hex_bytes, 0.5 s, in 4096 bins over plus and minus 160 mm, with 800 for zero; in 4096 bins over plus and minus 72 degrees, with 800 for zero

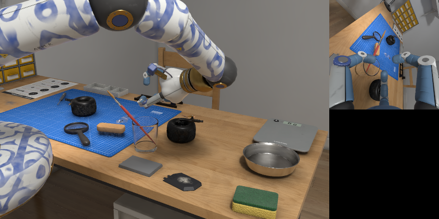R -48 288 907, -70 39 59, 48 -35 80, 40, tips 0 -28 132, 24 14 133, -24 14 133. Camera 483, 0 35 94, 100 0 0

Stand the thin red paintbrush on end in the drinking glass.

85C827725800800800A938007CE80D83A81E8007C581E800
